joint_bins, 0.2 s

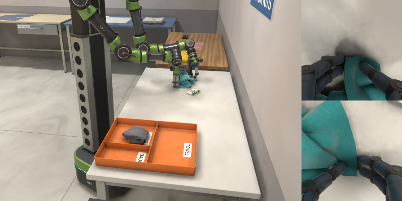R joints -50 29 57 38 -70 108, 411 272 18, 0 1 -100, 40 -91 -1, 22, tips 0 -20 145, 12 20 147, -12 20 146. L joints 46 3 95 38 -85 107, 421 480 18, 1 0 -100, 89 -45 0, 26, tips 0 22 145, 12 -22 147, -12 -22 146. Torso joints 666. Base. Camera 1372 -1285 762, -55 72 -43, 80 61 0

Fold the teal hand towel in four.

128 128 128 128 128 128 34 128 132 128 128 123 128 128 125 129 128 128 128 128 128 128 40 128 124 128 128 132 128 128 131 128 128 128 128 128
